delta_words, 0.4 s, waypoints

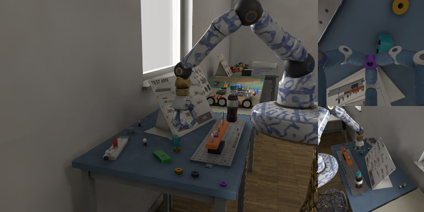R 94 370 1108, -1 100 -1, -98 -1 22, 16, tips 0 -17 132, 14 8 132, -13 8 132. Base. Camera 445, 0 24 97, 100 2 0

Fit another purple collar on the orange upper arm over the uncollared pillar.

R right 108 up 32 near 36 cw 44 tipright 1 close 15t500506497i490495494m509495494 B500500500
